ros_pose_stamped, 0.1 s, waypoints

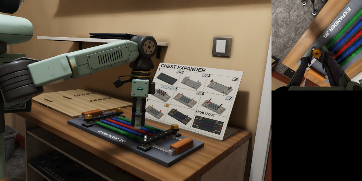R 425 -447 101, 0 1 -100, 77 64 1, 25. Base. Camera -174 -944 354, 75 64 -19, 66 -75 5
pose: {position: {x: 0.4251, y: -0.4473, z: 0.1012}, orientation: {x: -0.426, y: -0.905, z: -0.005, w: 0.001}}
gripper: {position: 0.0253}
base: {forward: 0.0000, left: 0.0000, turn_left: 0.000}

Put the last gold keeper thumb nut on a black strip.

pose: {position: {x: 0.4258, y: -0.4616, z: 0.1017}, orientation: {x: -0.384, y: -0.924, z: 0.001, w: -0.001}}
gripper: {position: 0.0155}
base: {forward: 0.0003, left: -0.0008, turn_left: 0.000}
